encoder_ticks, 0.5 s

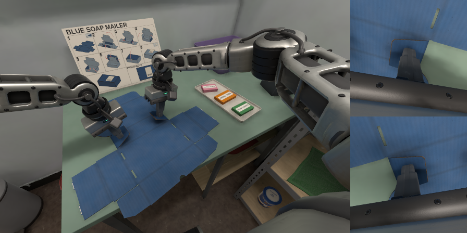R joints 89 24 -106 70 -75 70 -157, 529 -112 40, -5 16 -99, -31 93 17, 0. L joints 98 21 -117 89 -80 56 -98, 476 50 40, 6 -17 -98, -31 93 -17, 0. Torso joints 396. Base. Head -20 46. Camera 116 -28 450, 66 -24 -72, -34 -94 0
3065,2325,841,2840,1191,2848,265,0,3164,2290,713,3063,1138,2685,936,0,396,0,0,2048,1820,2568

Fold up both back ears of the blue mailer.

3054,2327,843,2834,1186,2843,257,0,3155,2296,709,3068,1124,2676,940,0,396,0,0,2048,1821,2568
